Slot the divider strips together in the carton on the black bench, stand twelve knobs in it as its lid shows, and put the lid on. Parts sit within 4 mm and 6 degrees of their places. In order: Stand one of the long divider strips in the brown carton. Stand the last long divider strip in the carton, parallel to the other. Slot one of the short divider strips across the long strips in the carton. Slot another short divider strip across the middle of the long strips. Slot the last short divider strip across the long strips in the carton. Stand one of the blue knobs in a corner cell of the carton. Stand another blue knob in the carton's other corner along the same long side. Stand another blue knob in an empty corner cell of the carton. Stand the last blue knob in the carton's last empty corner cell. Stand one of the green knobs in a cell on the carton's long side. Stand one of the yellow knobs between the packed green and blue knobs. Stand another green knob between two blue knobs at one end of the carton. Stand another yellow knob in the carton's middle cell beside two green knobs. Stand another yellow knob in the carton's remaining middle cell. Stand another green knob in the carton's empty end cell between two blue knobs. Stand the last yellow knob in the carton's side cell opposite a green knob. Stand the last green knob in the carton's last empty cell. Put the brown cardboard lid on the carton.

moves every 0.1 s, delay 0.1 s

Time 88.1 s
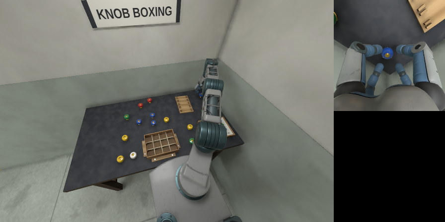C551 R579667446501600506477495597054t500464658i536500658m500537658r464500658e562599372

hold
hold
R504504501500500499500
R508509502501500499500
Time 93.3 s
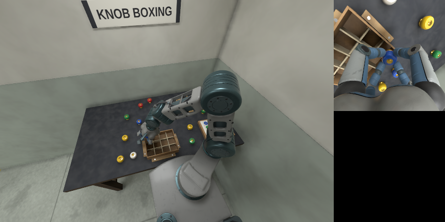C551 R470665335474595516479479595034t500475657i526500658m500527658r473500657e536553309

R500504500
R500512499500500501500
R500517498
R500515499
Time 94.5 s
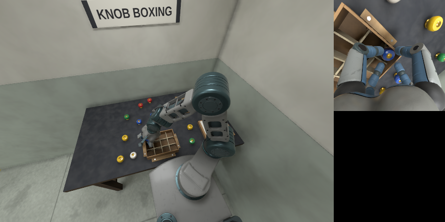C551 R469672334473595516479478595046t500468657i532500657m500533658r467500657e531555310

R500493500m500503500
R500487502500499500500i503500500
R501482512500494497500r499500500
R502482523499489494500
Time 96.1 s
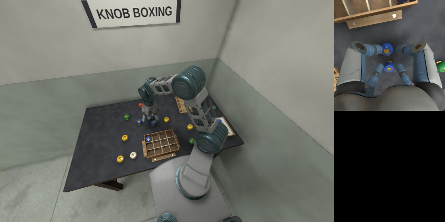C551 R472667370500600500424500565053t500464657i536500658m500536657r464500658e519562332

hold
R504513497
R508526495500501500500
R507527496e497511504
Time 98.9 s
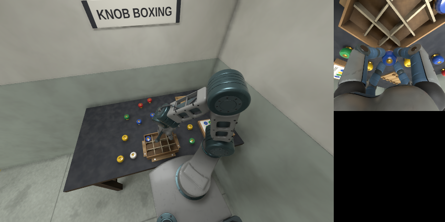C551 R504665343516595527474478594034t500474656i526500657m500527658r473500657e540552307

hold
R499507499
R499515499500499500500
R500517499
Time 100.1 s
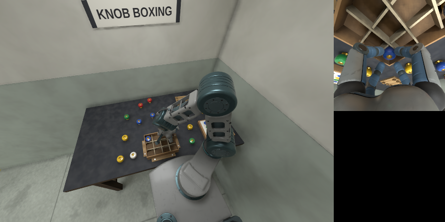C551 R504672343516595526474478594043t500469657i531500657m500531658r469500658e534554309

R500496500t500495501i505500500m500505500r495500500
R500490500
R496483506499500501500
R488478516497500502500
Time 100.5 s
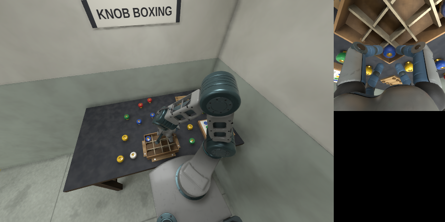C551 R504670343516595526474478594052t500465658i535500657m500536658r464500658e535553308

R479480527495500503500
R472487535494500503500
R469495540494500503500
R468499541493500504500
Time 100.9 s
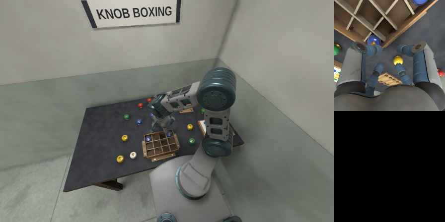C551 R494663355512597519475485596054t500464658i536500657m500537658r463500658e535553313

R468500541493500505500
R468500541494500505500
R468501541494500505500
R468503541494500505500
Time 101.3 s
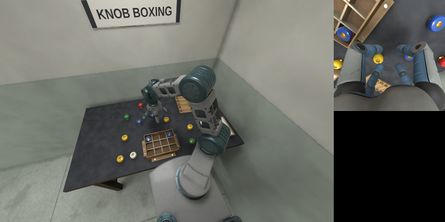C551 R481663372506599509476493597054t500464658i536500657m500537658r463500658e525558326

R472507536494500504500
R478512528495500504500
R486511517e491517517
R495506507e498510506
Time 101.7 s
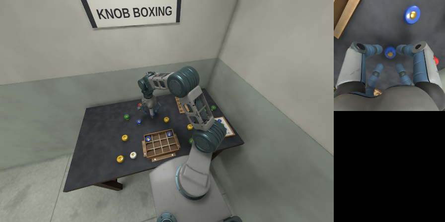C551 R470666385501600500476500597054t500464658i536500657m500537658r463500658e516566340

R500501501500500501500e501501501
hold
hold
R503513500
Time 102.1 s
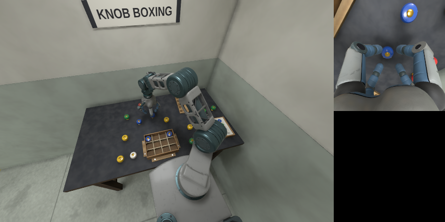C551 R469667386500600500476500597054t500464658i536500657m500537658r463500658e515569342

R506525500
R505526501
R503519500501500500500t500507500i494500500m500493500r507500500
R501511500t500513500i488500500m500487500r513500500
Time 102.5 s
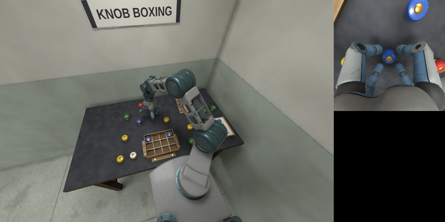C551 R471676387500600500476500597053t500464658i536500657m500537658r463500658e514571343

R500505500t500513500i488500500m500487500r513500500
Rt500513500i488500500m500487500r513500500
Rt500503498i498500499m500495498r505500498
Rt500508495i491500495m500487493r512500494
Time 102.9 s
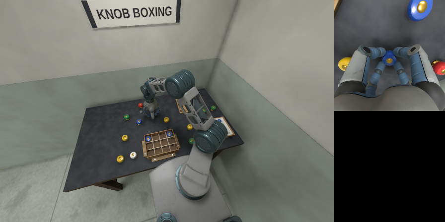C551 R471677387500600500476500597035t500474660i527500659m500528660r472500660e513572344

Rt500512492i484500491m500480489r519500489
Rt500510495i488500494m500485493r515500493
R500491499t500509496
R500476497r514500494
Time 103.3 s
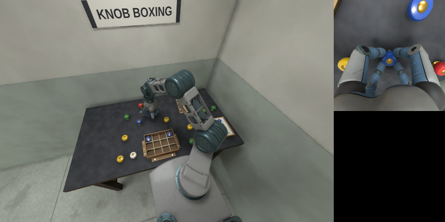C551 R471678387500600500476500597034t500474657i526500657m500528658r473500658e513572344

R501464489499500501500
R502460475496500502500t500510496i488500495m500484493r515500493
R503466462495500503500t500511496i486500494m500482492r517500493
R503479451494500503500t500512495i484500493m500480491r519500491
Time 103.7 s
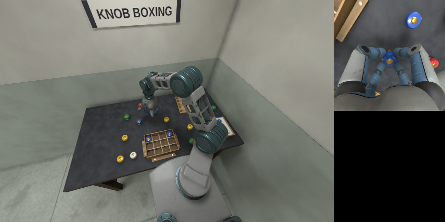C551 R471663379498600498476502597034t500475657i526500657m500528658r473500658e518565339

R503491445494500503500r520500491
R503498443493500503500e519490477
R504500442493500503500m500480490
R504500442493500503500
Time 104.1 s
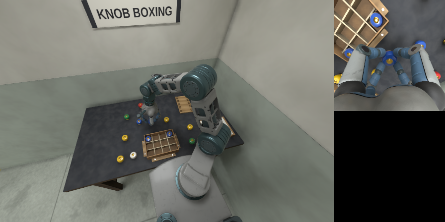C551 R473659357493599490476508597034t500475657i526500657m500527658r473500658e526558328

R503500442494500503500
R503500442494500504500
R504502442493500504500
R504504443493500503500
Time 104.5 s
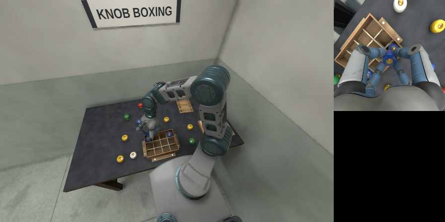C551 R474659332488598482475514596034t500475657i526500657m500527658r473500658e533554319

R503509450494500503500
R502514461495500503500
R502514475496500502500
R501508489
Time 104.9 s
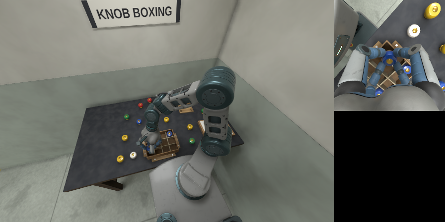C551 R475664313484596475475520595034t500475657i526500657m500527658r473500658e535553314

hold
Rt500511496i486500494m499483493r517500493
Rt500509497i489500496m499485494r514500494
R500501500m499485494
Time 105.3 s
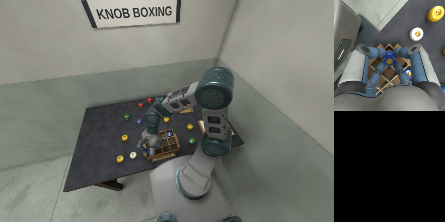C551 R475665311484595474475522594034t500474657i526500657m500527658r473500658e534553314

R500507501500499500500m499485494
R501514501499499500500i489500495m499485494
R501516501
R501513500t500507497i492500496m499489495r511500495e493507502
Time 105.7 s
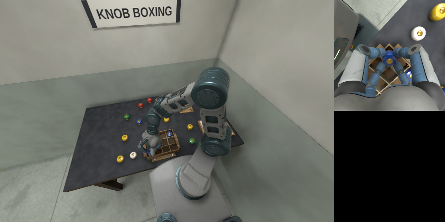C551 R475669312484595473474522594034t500474658i526500657m500528658r473500658e532554315

R500508500t500502499i497500499m500496499r504500499
R500504500t500499500i501500500m500501500r499500500
Rt500497500i503500500m500503500r497500500
Rt500495500i505500500m500505500r495500500
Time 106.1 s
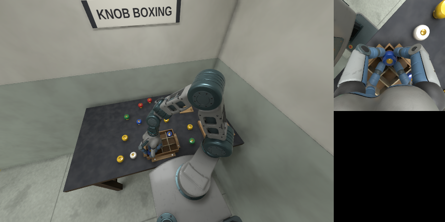C551 R475672312484595473474522594037t500473658i528500657m500529658r471500658e530556316

Rt500493500i506500500m500505499r495500499
Rt500496500i504500501m500503500r497500500
Rm500501500
R500497500t500497500i504500500m500503500r497500500
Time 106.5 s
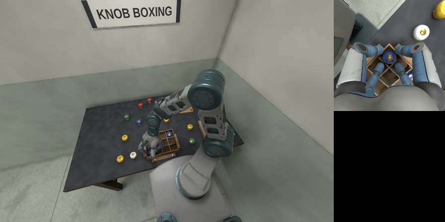C551 R475672312484595473474522594048t500467658i533500658m500534658r466500658e530556316

R500490500
R497482506501500499500
R491477517503500498500
R484479529504500498500
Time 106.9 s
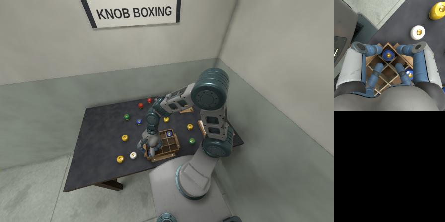C551 R474667314485595474474522594053t500464658i536500657m500536658r464500658e532555315

R479487538505500497500
R476494543505500496500
R475499545506500496500
R475500545506500497500
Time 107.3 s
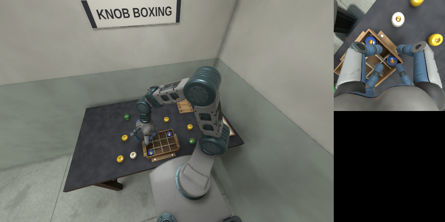C551 R465662330489597480475516595054t500464658i537500657m500537658r464500658e527556320

R475500545507500497500
R475500545507500496500
R475501545507500496500
R475502545507500497500e473516516
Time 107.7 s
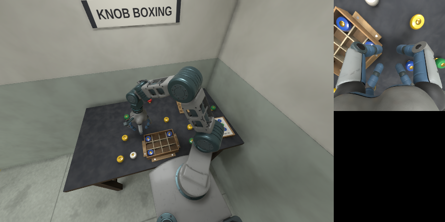C551 R455662349495599489475509596054t500464658i537500657m500537658r464500658e516560328

R475504545507500497500e472518516
R478508539506500497500e473519515
R483513530505500498500
R490513519504500499500
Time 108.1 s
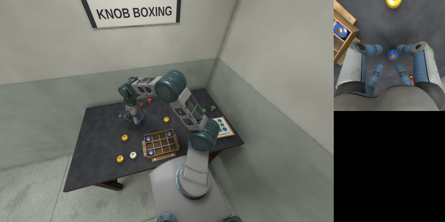C551 R446665367500600497475503597054t500464658i537500657m500537658r464500658e504568335

R496507508
hold
hold
hold
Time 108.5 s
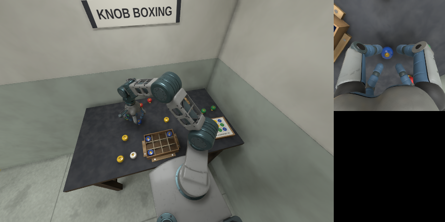C551 R444667370500600499475501597054t500464658i537500657m500537658r464500658e500571337

R505504500
R509508501501501500500
R507514501
R502519500
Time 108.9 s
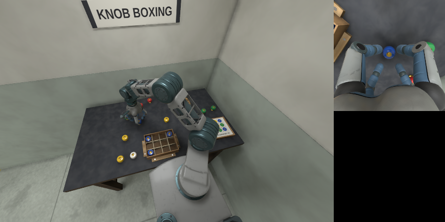C551 R446669371500600500476500597054t500464658i537500657m500537658r464500658e500571337

R500521500
R500517500t500507500i494500500m500493500r506500500
R500510500t500513500i488500500m500487500r512500500
R500505500t500513500i488500500m500487500r513500500
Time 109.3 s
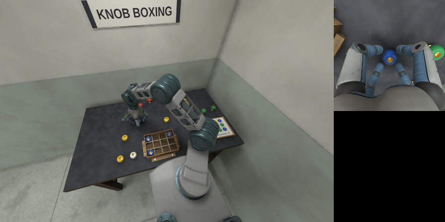C551 R447677371500600500476500597047t500468658i534500657m500533658r466500658e499573338

Rt500513500i488500500m500487500r513500500
Rt500504498i498500499m500495498r504500498
Rt500508495i491500495m500487493r511500494
R500502500t500512492i484500491m500480489r518500490
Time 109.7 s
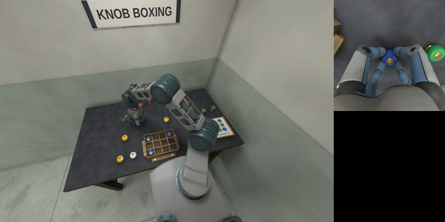C551 R446678371500600500476500597036t500474659i528500659m500529659r472500659e498574338

Rt500514493i482500491m500479489r520500490
R501492499m500479490r519500491
R501478498m500480491
R507466494499500499500t500513495
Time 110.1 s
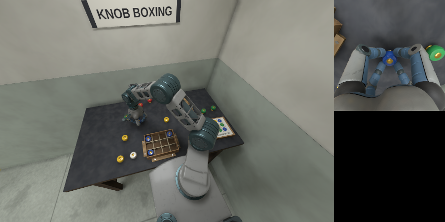C551 R447676370500600500476500597034t500475657i526500657m500528658r473500658e499573338

R517461487498500497500t500512496i485500494m500481492r517500493
R527466479498500495500t500513495i483500493m500480491r519500492
R535477472497500495500r519500491
R540489468497500495500i483500492
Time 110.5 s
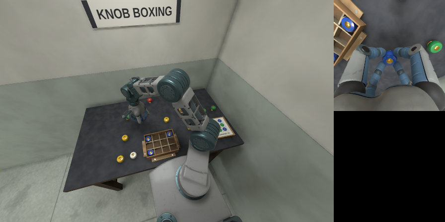C551 R455661364504600498476503597034t500475658i526500657m500528658r473500658e506565333

R542496467496500495500
R543499467496500494500
R543500467496500494500
R543500466497500494500
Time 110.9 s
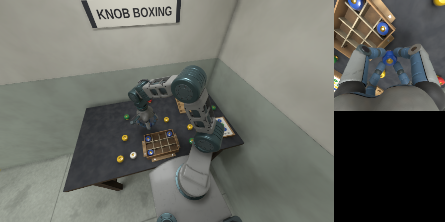C551 R473660350511599494476509597034t500475658i526500657m500528658r473500658e518558325

R542500466497500495500
R542500466496500495500
R542501467496500494500e527494483
R542502467496500494500e526496483
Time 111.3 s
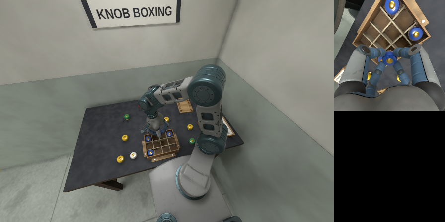C551 R490660336518598490477514596034t500475658i526500657m500528658r473500658e530554318

R542504467496500495500
R537508471497500495500
R529514478497500496500
R517513486498500497500
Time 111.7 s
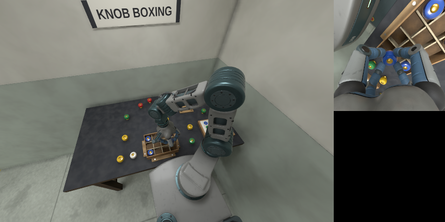C551 R507662323525596486478519596034t500475658i526500657m500528658r473500658e540552311

R508507494
hold
hold
hold
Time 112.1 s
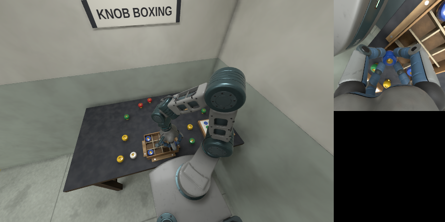C551 R510665320526595485479521595034t500475658i526500657m500528658r473500658e540552311

hold
R499507500499501500500
R499515500
R499517500
R500513499t500510496i487501495m499484494r514501494
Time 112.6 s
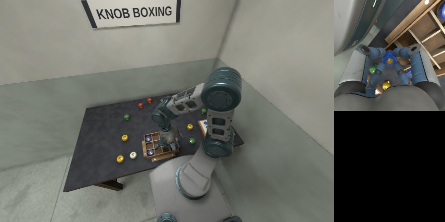C551 R510668320526595484480522595034t500475658i526500657m500528658r473500658e537553312

R500508500t500503499i496500498m500495498r505500498
R500504500t500499500i501500500m500501500r499500500
Rt500497500i503500500m500503500r497500500
Rt500495500i505500500m500505500r495500500
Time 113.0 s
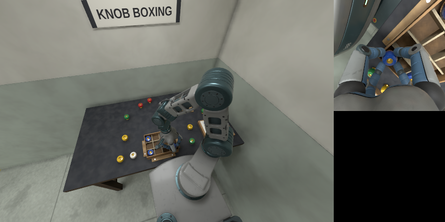C551 R510672320526595484480522595036t500473658i528500657m500529658r472500658e534554313

Rt500493499i506500499m500505499r494500499
Rt500495500i503500500m500502499r497500500
Rt500498500r499500500
R500497500t500497500i503500501m500503500r497500500
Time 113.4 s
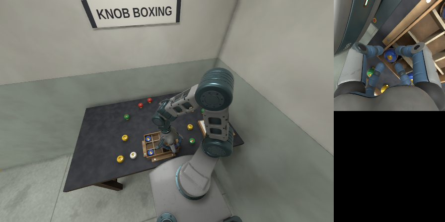C551 R510672320526595484480522595048t500467657i533500657m500534658r467500657e534554313

R500490500
R505485502500497501500i503500500
R513483505500491503500m500501500
R521485507501486505500
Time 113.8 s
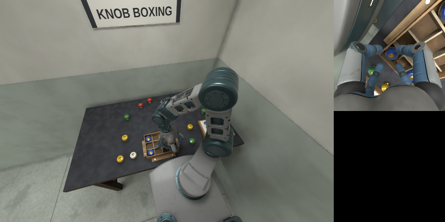C551 R511668321526595485476522595053t500464657i536500658m500536658r464500657e541552311

R525490509501483507500e535495478
R527495510501482507500e532498476
R527498509501482507500e528499476
R526499510501481507500e526499476
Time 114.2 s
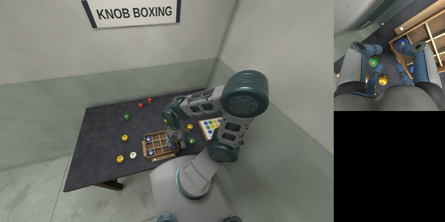C551 R520664324520598490455518588054t500464657i536500657m500536658r464500657e552550304

R527500510502481507500e523499475
R528500509502482508500e520499475
R527501509501482508500e515499477
R526504510501481507500e510501482
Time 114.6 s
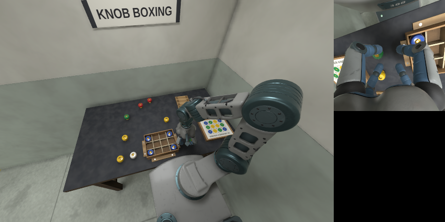C551 R531664328510599496432510572054t500464657i536500657m500536658r464500657e562550293

R524508509502481507500e506502487
R518508507502486505500e503502492
R508504503501493503500
R501501501
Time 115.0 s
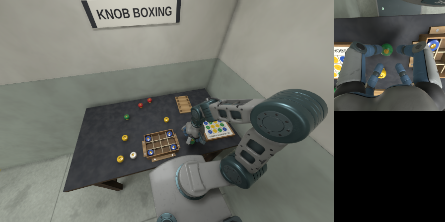C551 R541667332501600500415501553054t500464657i536500657m500536658r464500657e565551287

hold
hold
R504513498
R507525496500500499500e491507512
